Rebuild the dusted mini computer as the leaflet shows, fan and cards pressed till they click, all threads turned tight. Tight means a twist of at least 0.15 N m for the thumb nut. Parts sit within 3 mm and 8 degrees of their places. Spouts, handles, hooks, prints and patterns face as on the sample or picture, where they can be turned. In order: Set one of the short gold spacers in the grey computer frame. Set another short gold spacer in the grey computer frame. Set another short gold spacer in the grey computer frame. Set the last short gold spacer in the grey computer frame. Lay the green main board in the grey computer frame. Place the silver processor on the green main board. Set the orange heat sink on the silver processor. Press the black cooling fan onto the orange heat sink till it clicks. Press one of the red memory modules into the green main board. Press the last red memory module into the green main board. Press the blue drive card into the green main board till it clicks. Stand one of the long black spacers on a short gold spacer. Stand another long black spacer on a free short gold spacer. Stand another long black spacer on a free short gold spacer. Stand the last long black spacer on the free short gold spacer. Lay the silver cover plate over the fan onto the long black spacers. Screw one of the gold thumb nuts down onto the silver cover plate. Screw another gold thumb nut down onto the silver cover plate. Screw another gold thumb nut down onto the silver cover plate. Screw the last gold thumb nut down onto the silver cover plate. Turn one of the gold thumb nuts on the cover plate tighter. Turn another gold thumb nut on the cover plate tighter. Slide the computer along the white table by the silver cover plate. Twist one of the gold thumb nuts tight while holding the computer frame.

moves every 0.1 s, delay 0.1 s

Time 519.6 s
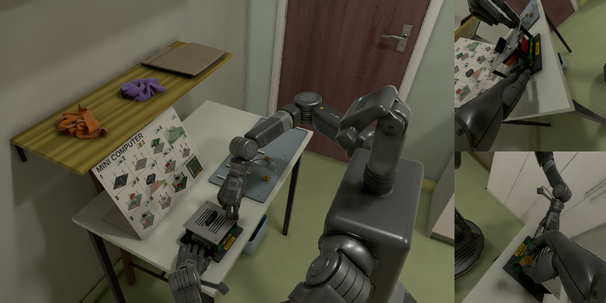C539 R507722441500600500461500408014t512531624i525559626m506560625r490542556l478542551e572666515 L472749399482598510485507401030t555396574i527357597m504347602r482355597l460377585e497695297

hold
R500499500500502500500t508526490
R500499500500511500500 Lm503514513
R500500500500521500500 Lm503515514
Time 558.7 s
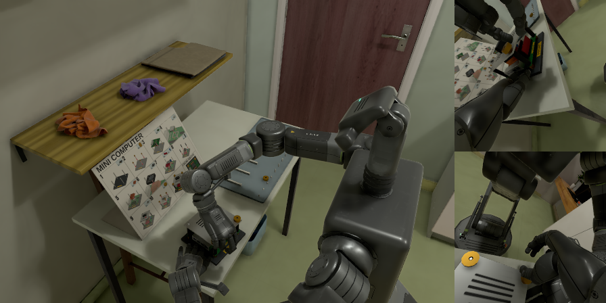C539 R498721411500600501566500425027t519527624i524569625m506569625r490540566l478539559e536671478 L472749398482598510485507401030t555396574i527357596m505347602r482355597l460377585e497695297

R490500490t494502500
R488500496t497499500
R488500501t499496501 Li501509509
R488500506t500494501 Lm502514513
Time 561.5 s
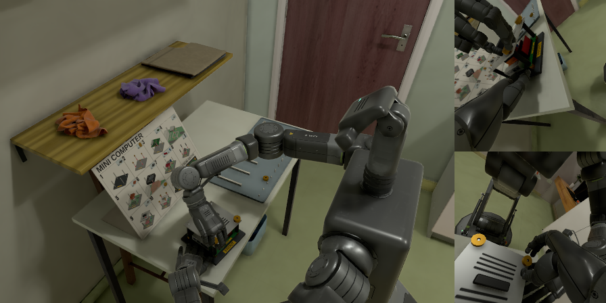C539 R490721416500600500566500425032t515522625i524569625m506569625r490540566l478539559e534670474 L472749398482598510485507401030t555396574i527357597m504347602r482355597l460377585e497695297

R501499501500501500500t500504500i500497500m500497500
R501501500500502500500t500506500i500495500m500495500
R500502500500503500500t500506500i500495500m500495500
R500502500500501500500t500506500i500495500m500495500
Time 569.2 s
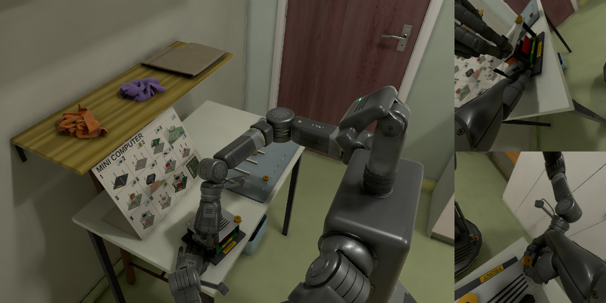C539 R490722415500600500480500402015t511530624i523559625m507560626r490542556l478542551e546667494 L472749399482598510485507401030t555396574i527357597m504347602r482355597l460377585e497695297

R500500501500503500500t510525491i499490496
hold
hold
R500500501500511500500
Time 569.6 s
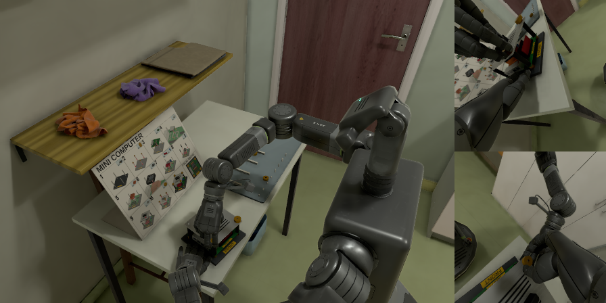C539 R490722415500600500475500403014t515530624i524559625m505560625r490543556l478542551e547666495 L472749399482598510485507401030t555396574i526357597m504347602r482355597l460377585e497695297

R500500501500522500500 Li502510510
R500499502500530500500
R500500501500534500500e504484505 Li503509510
R499500501500533500500e502494502
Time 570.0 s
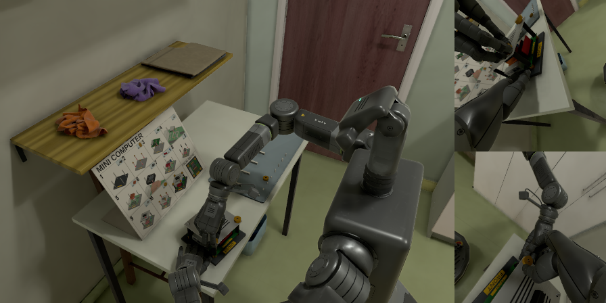C539 R490722415500600500445500416013t514531624i525558625m505560625r490543556l478542551e549660497 L472749399482598510485507401029t555396574i526357597m504347602r482355597l460377585e497695297

R499499501500530500500
R499499501500521500500 Li503511510m503513513
Li502511511
Li503511510
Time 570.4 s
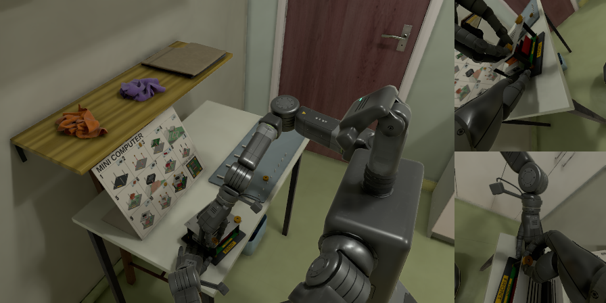C539 R490722415500600500420500440013t514531624i525558625m505560625r490543556l478542551e548660497 L472749398482598510485507401030t555396574i526357597m504347602r482355597l460377585e497695297

R500499501500501500500 Li503509509
hold
Lm503513512
Li503509509
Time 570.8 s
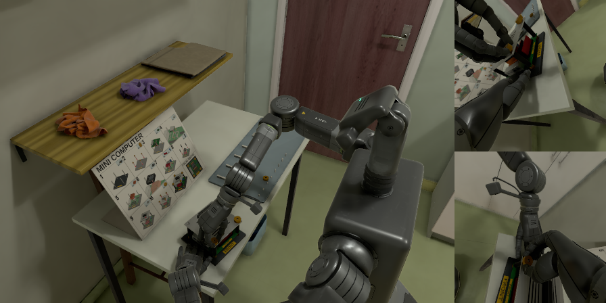C539 R490722415500600500419500442013t514531624i525558625m505560625r490543556l478542551e548660497 L472749399482598510485507401030t555396574i527357597m504346602r482355597l460377585e497695297

R500500501500513500500e499516499 Li503509508
R500500501500534500500e495535492
R500499502499537500500 Li503509509
R499499502499522500500t510523491m500484492
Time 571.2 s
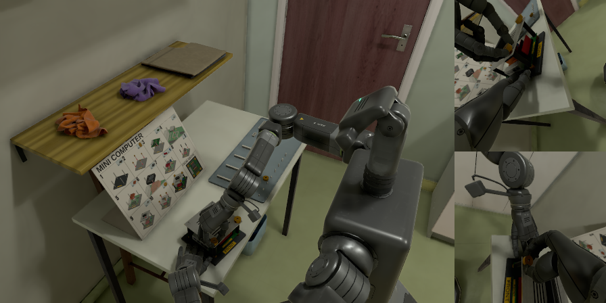C539 R490722415500600500405500468013t512531624i525558624m505561626r490543556l478542551e547667496 L472749399482598510485507401030t555396574i527357597m504346601r482355597l460377585e497695297

hold
R499499502501501500500t512524492
Lm503514514
hold
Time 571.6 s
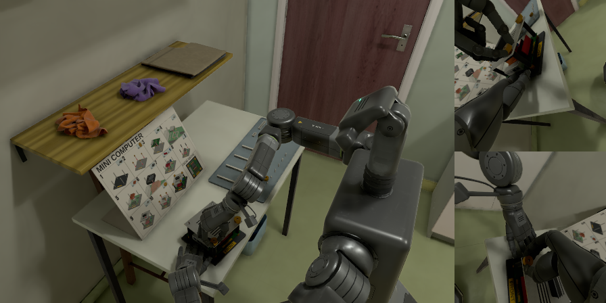C539 R490722415500600500402500478013t512531624i525558624m505561626r490543556l478542551e546670494 L472749399482598509485507401030t555396574i527356596m504346601r482355597l460377585e497695297

R500500502500512500500
R500500503500534500500t513524491m500483492 Li503510510m503514513
R500499503500537500500
R500499502500521500500i496490496
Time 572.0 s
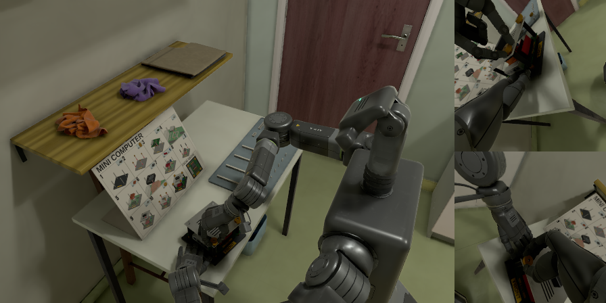C539 R490722415500600500400500507013t512532624i525558625m505561626r490543556l478542551e543672490 L472749399482598509485507401030t555396574i527356596m504346601r482355597l460377585e497695297

Lm502515514
hold
R500500503
R500500503500508499500t512529487i497486494m500480489
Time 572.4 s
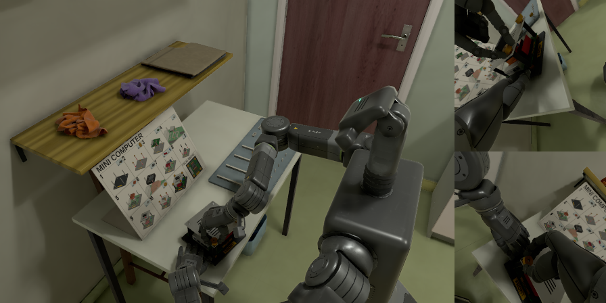C539 R490722415499600500402499517013t513531624i524559625m505561626r490543556l478542551e541673486 L472749399483598509485507401030t555396574i527356596m504346601r482355597l460377585e497695298

R500500503500520499500t512531486 Li503511510m503515514
R500500503501521500500t513531486i496485494m500479489
R500500503501512500500 Lm503516514
Li503511511
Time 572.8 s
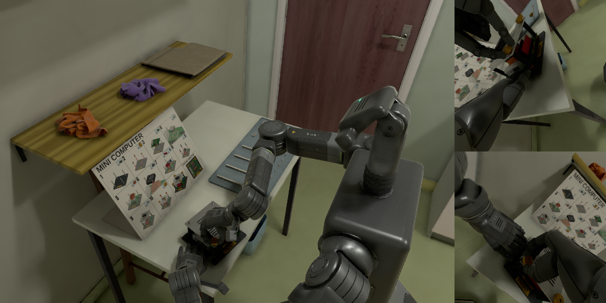C539 R490722415499600500407499538013t512532624i525558624m504561625r490543556l478542551e539674482 L472749399483598509485507401030t555396574i527356596m504346601r482355597l460377585e497695298

Lm502516515
hold
Rt508517495i498493497m501489495 Lm502516515
Rt500499500i500499500m500499500
Ri500501500m500501500
Rt501499500i500502500m500502500
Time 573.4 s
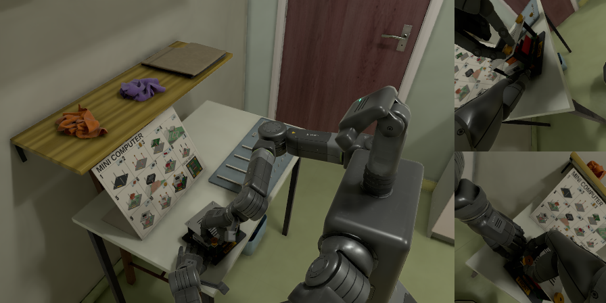C539 R490722415499600500408499539014t511531624i525558625m503561626r490543556l478542551e538675481 L472749399483598509485507401030t555396574i527356596m504346601r482355597l460377585e497695298

R501500502t501499500i499502500m500502500
Rt501499500i500502500m500503500
Rt501496500i499506500m501505500r500499502l500499501 Lm502516515
Rt502497500i499507500m502505500r500498506l501498505
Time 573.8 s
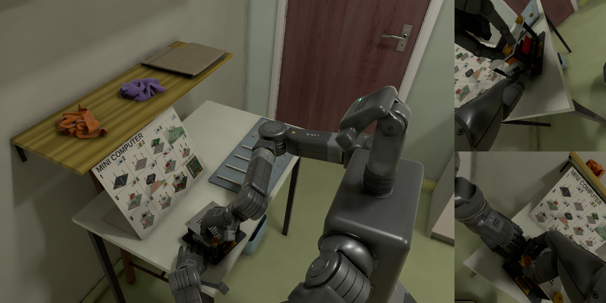C539 R490722416500600500408500540020t512528624i525562625m503563626r490543556l478542551e538675481 L472749399482598510485507401030t555396574i527357597m504347602r482355597l460377585e497695298

Rt502498500i499505500m502503500r500499505l500499504
Rm502501500r500499503l500499503
Rr500500502l500500502
Rr500500502
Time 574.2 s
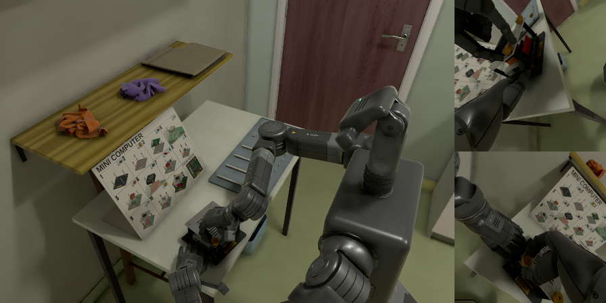C539 R490722416500600500408500540028t514525624i524568625m506567626r490541562l478540556e538674481 L472749399482598510485507401029t555396574i527357597m505347602r482355597l460377585e497695297

Rr500500502l501500502
Rr500500502
Rr500500502l500500502
R500495501t501497500i500503500m500504500 Li502510510
R500488501r500499501e498490500 Lm502515514
R502482506r500499501
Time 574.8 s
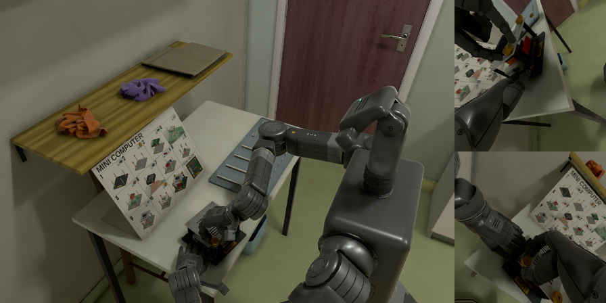C539 R490720416500600500408500540032t515523624i524570625m506570626r490541565l478540559e538673481 L472749399482598510485507401029t555396574i527357597m505347602r482355597l460377585e497695297

R506480514l501499501
R513483525t500503500i500499500m500498499 Li502510509
R519489537500499500500t500508499i499497500m500496499r500500499l501500499
R523495544t500501500i499500500m500499500r499500500l500500499e532496541
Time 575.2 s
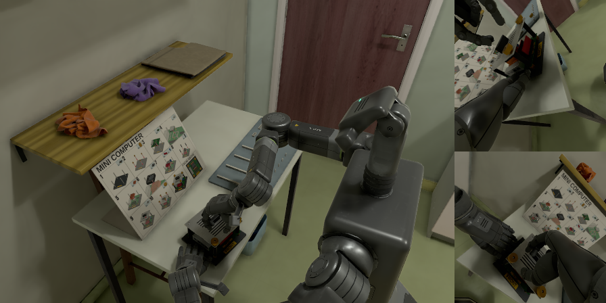C539 R495713425500600501408499539029t515525624i524570625m506569625r490540566l479539560e544669491 L472749399482598510485507401029t555396574i527357597m505347603r482355597l460377585e497695297

R525500547t500505499i499497500m500497500r500500499e538497542 Li502509509m501515513
R525504546500499499500t500497500i501500500m500501500r500500501l500500501e542500540 Lm501514513
R525507546500498499500i501500500e547502538
R524508547t500497501e552501536
